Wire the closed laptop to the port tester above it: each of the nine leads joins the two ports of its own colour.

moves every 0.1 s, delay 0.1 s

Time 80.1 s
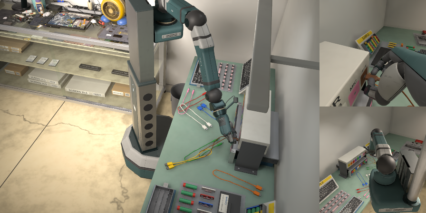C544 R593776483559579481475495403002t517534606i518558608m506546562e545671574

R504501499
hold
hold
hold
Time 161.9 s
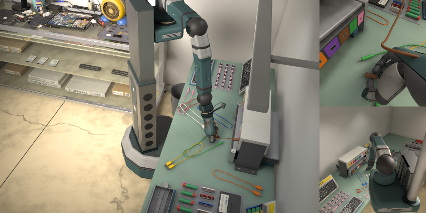C544 R579813522545588516472531409010t517529606i517566608m506543574e546679574

hold
hold
hold
Ri500500501
hold
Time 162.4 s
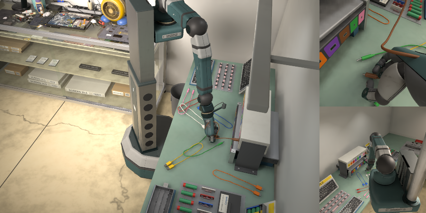C544 R579813522544588517472531409010t517529606i517565608m506543574e546679574

hold
Ri499500501
hold
Ri499500500
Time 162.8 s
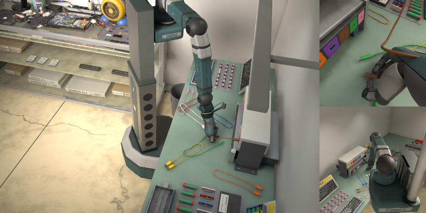C544 R579813522544588517472531409010t517529606i517565608m506543574e546679574

hold
Rt500505500i500494500
R502502502i500495500
Ri501495500
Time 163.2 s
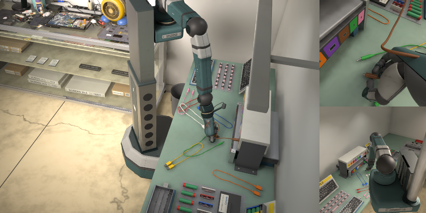C544 R579814522544588517472531409005t517532607i518561608m506543574e546679574

R502501501i501495500
Rt500501500i501495500
Rt500498499i500499499
Rt500501498i500498497m500500498
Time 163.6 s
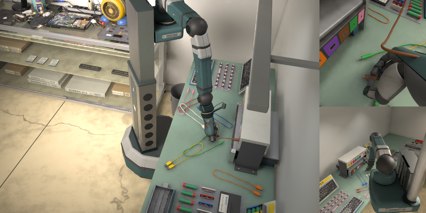C544 R579814522544588517472532409003t517532607i519558609m506543574e546679574

Rt501505497i501496496m500500497
Rt501509496i501493496m500500497
R501500500501501500500t501505498i501495498m500500497
R500499500506504501500t500502499i501497499m500500497
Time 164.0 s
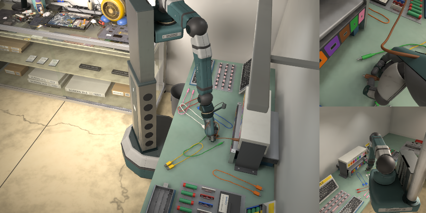C544 R579814522544588517472532410002t518534606i518558608m506544571e546679574

R499498501512507502500m500500497
R499499501513505503500m500500497
R499499501511500505500t499504499i500494498m500500497
R499499502511497506500m500500497
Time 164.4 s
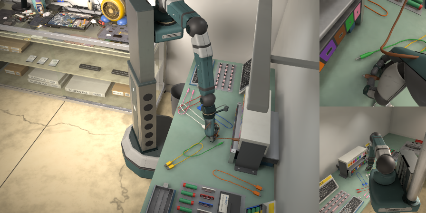C544 R579813523541586529465544418002t518534606i519558608m506544567e546679574

R499500502511496506500t500505498i501494497m500500497
R499500502510496505500t501506497i502493496
R499500502510496505500t501507496i502492495m500501498
R499501502511496505500t500509496i501491495
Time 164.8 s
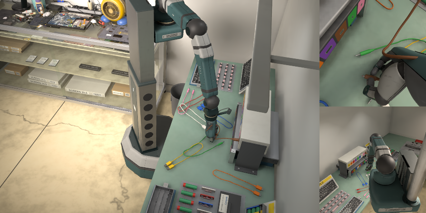C544 R578812524533584544465554423002t518533607i519558608m506544564e546683574

R499501502510495505500t500509495i501490494m500501499
R499501501506497503500t500510495
hold
hold
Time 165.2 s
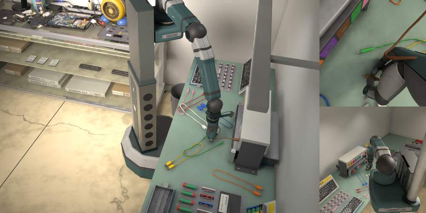C544 R577811524527581552466559427003t518533606i518558608m506545563e546686574

R500502500497494499500
R501502499494488498500
R503502498490483497500
R504501497488480497500
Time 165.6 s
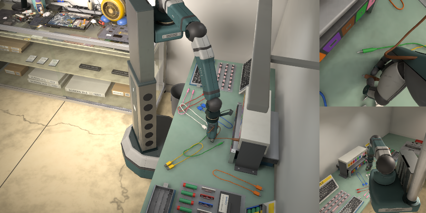C544 R577812524521584549479553418003t518533606i518558608m506545563e546684574

R503501497486478498500
R503500497485478499500t500506497i502492496
R503500497485478500500t500507497i502491495
R503501498485478501500t500508496i502490494
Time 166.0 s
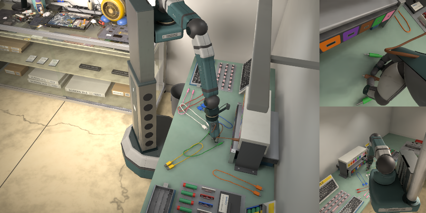C544 R578813521507594533513532406003t518534606i519558609m506545563e547680574

R503502498484479502500t500509495i502489493
R503503498484480502500
R502504499484480503500t500509496
R502504499484481504500t500507498i501491494
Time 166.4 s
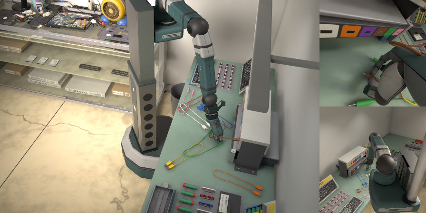C544 R578814520498599513538513408001t518535605i520557609m506545563e548680575

R502503499486484504500i501490493
R502504499489488503500
R501503500494493502500
hold
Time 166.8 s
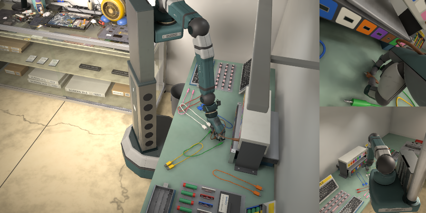C544 R579814519493600496554501416001t517535605i520558609m506545563e549681575

R499503500500500500500
hold
hold
R500500500500500500500
hold
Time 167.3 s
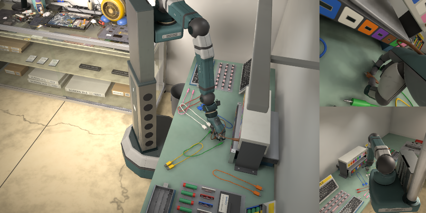C544 R579814519493600495554500416001t517535605i520558609m506545563e549681575

hold
Rt502507498
R500500500500500500500
hold
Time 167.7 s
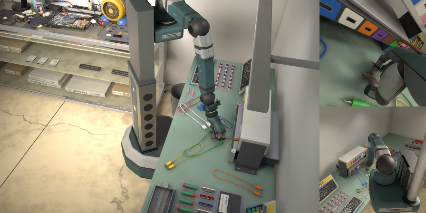C544 R579814519493600495554500416001t517534606i520557608m506545563e549680575

hold
hold
hold
R499502500t501504499i500495497
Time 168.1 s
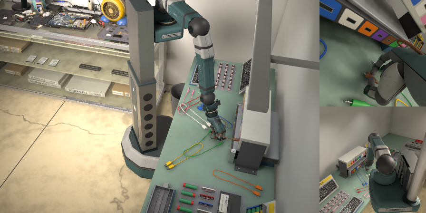C544 R579814519493600495554500416002t518534606i520557608m506545563e549680575

R498504500501501500500t500499500i500501500
R498504500t500497500i500502500
Rt500495501i500504500
hold
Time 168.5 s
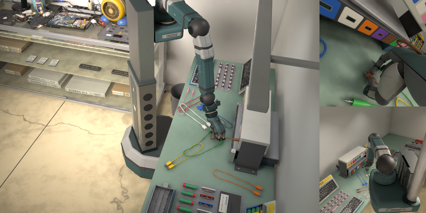C544 R579815519493600496554500416006t517531606i520560608m506545563e549681575

R500501500t500498500
Rt500501500i499503500m500499504
Rm500499506
Ri499501500m500500506
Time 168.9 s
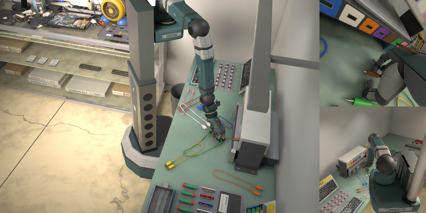C544 R579815519493600496554500416008t517530606i519563608m506544565e549681575

Rm500500505
R500501500
Ri499500500m500499503
hold
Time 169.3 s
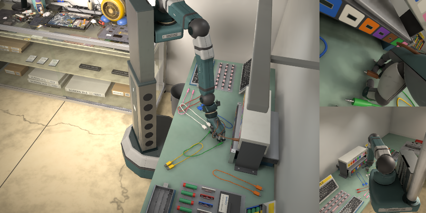C544 R579815519493600496554500416008t517531607i519563608m506544571e549682575

R500501500m500500501
hold
hold
R500501500498495503500t500498500i500503500m500500501
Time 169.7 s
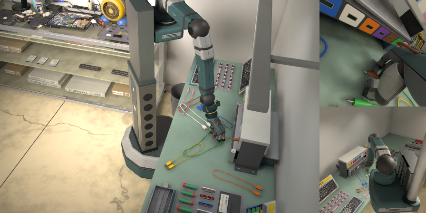C544 R579815519493600496554500416007t517531607i518563608m506543572e549682575

R500501500496489506500
R501500500493485509500i499504500m500500501
R501500500491482511500i499503501m500500501
R501500500489481511500
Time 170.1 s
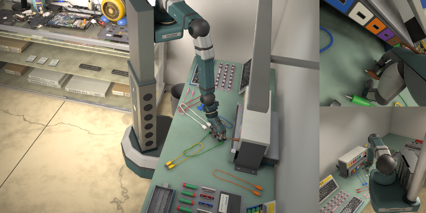C544 R579815519485598486567500426010t517529607i518566607m506543573e550682576

R500501501488481511500
R500501502487482511500
R500501502486483510500i500500501
R500501501487486508500
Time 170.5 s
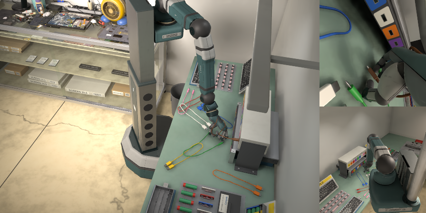C544 R579815518477590463585500447011t518529606i517567608m506543574e551683576

R500502501490490506500i500499501
R500502501494494503500
Ri500499500
hold
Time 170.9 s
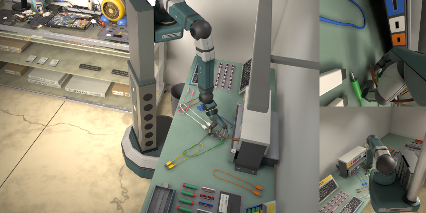C544 R579814518476582448591500458011t517529607i517566608m506543574e552685577

hold
R500502501504504497500i500499500
R501502502507508494500
R501502503510512491500
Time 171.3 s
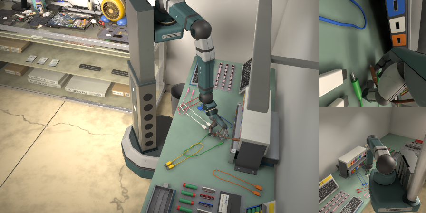C544 R580815518477586453589498454010t517529606i517565608m506543574e552684577

R501501504512515489500t501500500
R500501503513517488500
R500501502513518489500
R500501501513518490500
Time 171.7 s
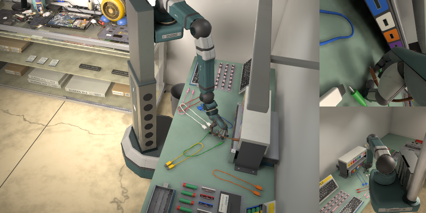C544 R580815520482594472577495437010t517529606i517565608m506543574e551682576

R500500500513518490500
R499500499513518491500
R499500499512519491500
R499499499511519491500
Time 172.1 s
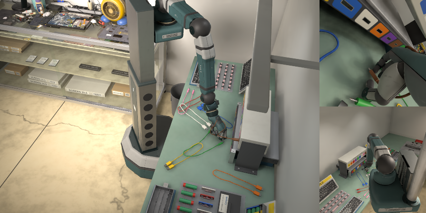C544 R580815521493600497554501416010t518529606i518564608m506543574e550681576

R499499499510519491500
R499499499509520491500
R499499499508519491500
R499499500507516492500
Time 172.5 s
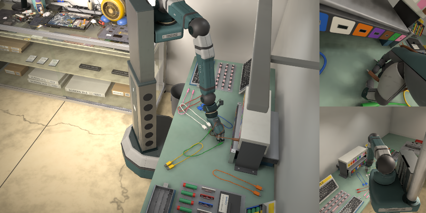C544 R581815521506599510532507406010t518529606i517565608m506543574e548681575

R499500500505513494500
R499500500502507496500
hold
R500499500500500500500
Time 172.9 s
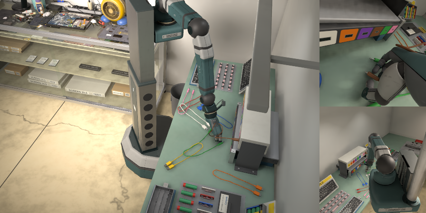C544 R581815522515598514518511402010t518529606i517565608m506543574e548681575

hold
hold
hold
Rt500505500i501495500
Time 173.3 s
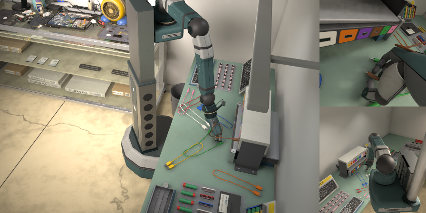C544 R581815521515598514518511402010t518529606i517565608m506543574e548680575

hold
Ri501495500
Rt500502500i500495500
Ri500495500
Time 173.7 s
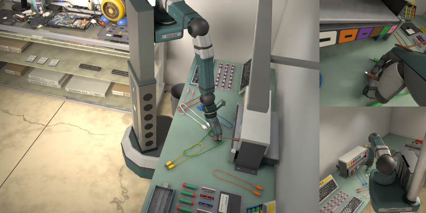C544 R581815521515598514518511402001t518534606i518558608m506543574e548680575

Rt500502500i501495500
Rt500499500i500499499
Rt500501498i500498497m500500499
Rt501503497i501496496m500500497
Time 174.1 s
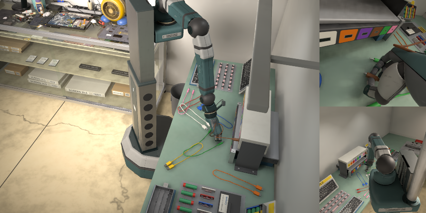C544 R581815521515598514518511402000t518534606i519556607m507543573e548681575

Rt501504498
Ri500497499m500500497
Rt499501501i500498500m500500497
Rm500500497
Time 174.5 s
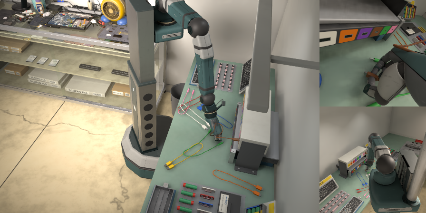C544 R581815521515598514518511402000t518536605i519555607m507543570e548681575

Rt500502500i501497499m500500497
Rm500500497
Rt500503499i500496498
R500500500498496502500i500496498m500501498
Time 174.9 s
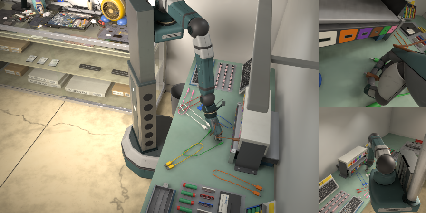C544 R581815521515598514518511402000t518536606i519555608m507543566e548681575

R500499500495490504500
R500499501492485507500i501496498m500501499
R500498501491483508500
R500498501491482509500m500500499
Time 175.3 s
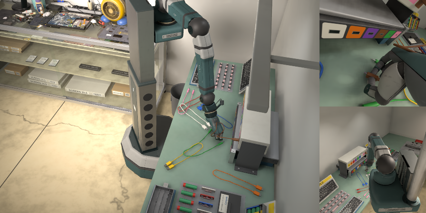C544 R580814521503600504539503408000t518536606i519555608m507545565e549680575

R500498501491481510500
R500499500491481511500t501503499i501495498m500500499
R500499500492481511500
R500500501491482511500t501504499i501495497
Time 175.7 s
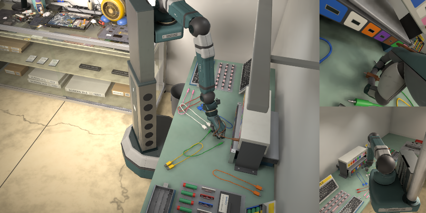C544 R580814521488599489563500423000t518536606i519554608m507545564e550680576

R499500501490482510500m500500499
R499500501490482510500
R500500501489483510500
R500501501487483509500
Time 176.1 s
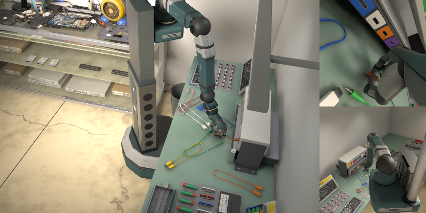C544 R579813520479593469581499442000t518536606i519554608m507545563e551680576

R499502501486484509500t500505498i501494497
R499502501485485509500
R499502502485486508500t500506498
R498502502486488507500i500494497
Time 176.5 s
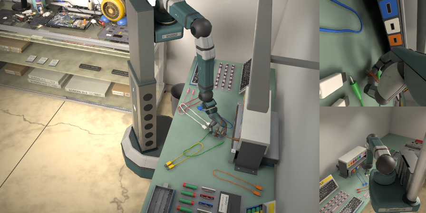C544 R579813520477582448591499459000t518536606i520554608m507545563e552683577

R498502501489491506500
R499502500494495503500
hold
hold
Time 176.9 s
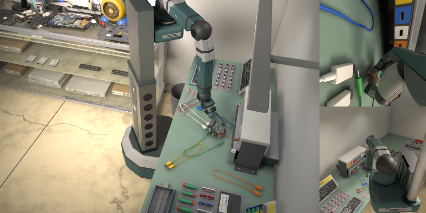C544 R579813520478575438594500466000t517536606i519554608m507545563e552686577

R499500500500500500500
hold
hold
hold
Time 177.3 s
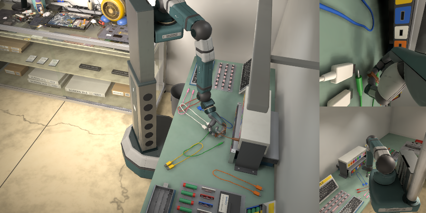C544 R578813520478575438594500466000t517536606i519554608m507545563e552685577

hold
hold
hold
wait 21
R500500499502504496500t501507497i501493496
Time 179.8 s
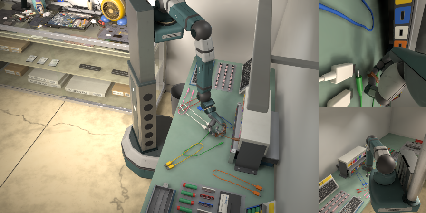C544 R578813520478575438594500466000t517536606i519554608m507545563e552685577

R500500499505508492500t502508496i502491495
R499499499508511489500
R498498500510514487500
R498498500511515486500t501509496
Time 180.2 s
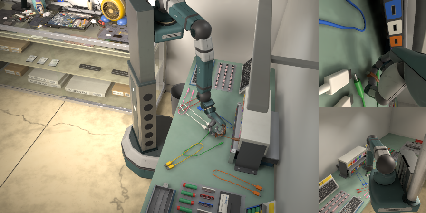C544 R578813520482586452585490449000t517536606i521553608m507545563e551684576

R499499500512515487500
R499499500513515488500
R498498500515516490500
R498499500516516491500
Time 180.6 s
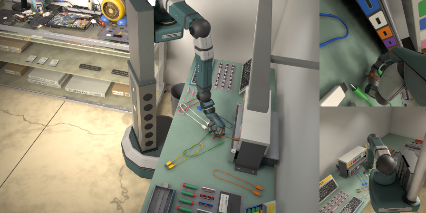C544 R578813521487595472571489431000t516537606i521553608m507545563e550681576

R498499500516516493500
R498499500516516494500
R498500501516516495500
R498500500516517495500
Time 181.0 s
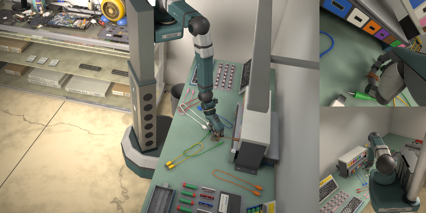C544 R577813522493600498552502415000t516537606i521553608m507545563e548678575

R498500500516517496500
R499500500515517497500
R499500500516517498500
R498500500516517499500
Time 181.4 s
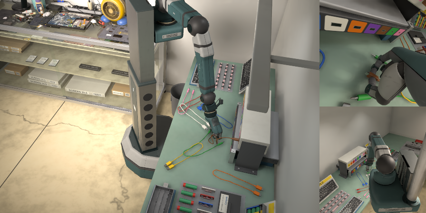C544 R577814523500598522530521407000t516537606i521553608m507545563e547678575

R498500499516517501500
R499501499517515503500
R499501499518513504500
R499501499516510505500
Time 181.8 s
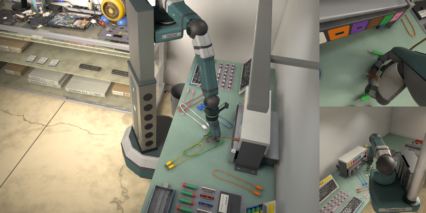C544 R577813523505589545507544411000t516537606i521553608m507545563e546683574

R499502500513507505500
R499503501508504503500
hold
hold
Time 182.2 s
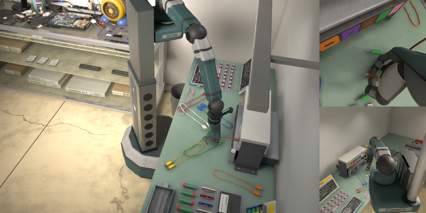C544 R577813523505584554499555416000t516536606i521552608m507545563e546688574

R499502502
R499501501t502505498i499497497m500500503
R499500500t502497500i498506499m500498507
R500499499t501491502i497513500m500500508
R500498498t501491502i498514500m500500506
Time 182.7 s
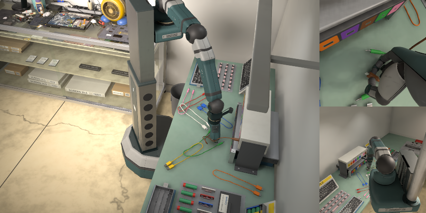C544 R577812523504583555499555417002t517533606i519557606m507543569e546688574

R501498498t500493501i497513501m499500505
R501498498t500498499i498510501
R501499498i498507501m500500502
Ri499505501
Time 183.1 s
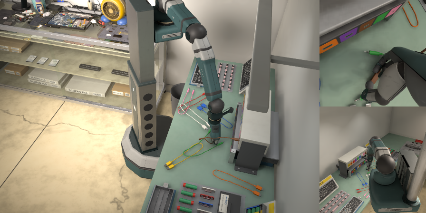C544 R577811522504583555499555417014t517527607i517569607m506543574e546688574

Ri499503501
Ri499502501
R500501500i499501501
R500500500t500498500i499502501
R500497501
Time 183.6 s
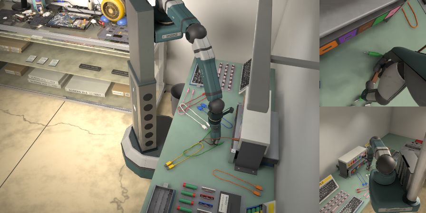C544 R577810522504583555499555417016t517526606i517571608m506544574e546688574

R500493502498498499500
R500490502493491498500i500499500
R500488502488482497500i501497499
R500490501485476498500
